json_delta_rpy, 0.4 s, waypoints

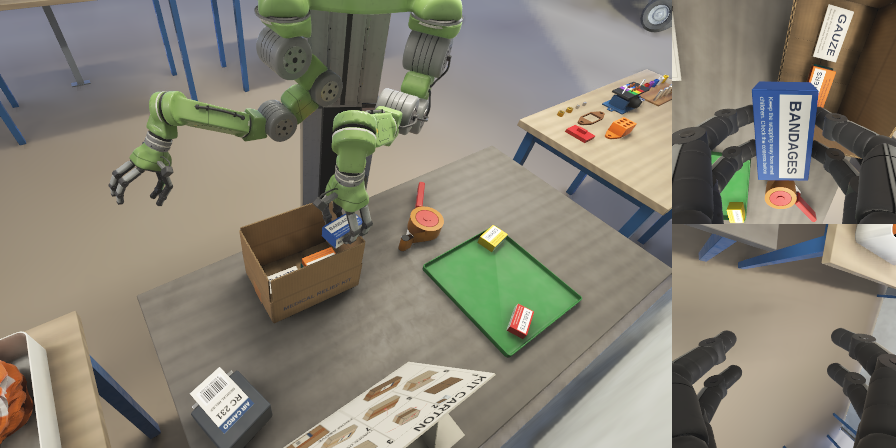R 307 -600 199, 33 -47 -82, 47 -67 57, 86, tips 19 -51 147, 18 51 147, -18 51 146, -18 -51 147. L 516 -91 265, 1 0 -100, -84 -54 -1, 45, tips 18 30 146, 18 -30 146, -18 -30 146, -18 30 146. Base. Camera 1086 -235 910, -66 15 -73, 14 99 7

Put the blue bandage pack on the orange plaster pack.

{"right": {"position": {"x": -0.3, "y": 0.3, "z": 0.4}, "rotation": {"roll": -0.1, "pitch": 0.0, "yaw": 0.0}, "grip": 0.67, "thumb": {"thumb_x": 0.0, "thumb_y": -0.2, "thumb_z": 0.0}, "index": {"index_x": 0.0, "index_y": -0.3, "index_z": 0.0}, "middle": {"middle_x": 0.0, "middle_y": 0.2, "middle_z": 0.0}, "ring": {"ring_x": 0.0, "ring_y": -0.3, "ring_z": -0.3}}, "left": {"position": {"x": -66.7, "y": -39.2, "z": -63.3}, "rotation": {"roll": -0.1, "pitch": 0.6, "yaw": -10.8}, "grip": 0.24, "thumb": {"thumb_x": 0.0, "thumb_y": -7.5, "thumb_z": -1.8}, "index": {"index_x": 0.0, "index_y": 11.7, "index_z": -2.8}, "middle": {"middle_x": 0.0, "middle_y": 12.2, "middle_z": -2.7}, "ring": {"ring_x": 0.0, "ring_y": -12.7, "ring_z": -2.8}}}
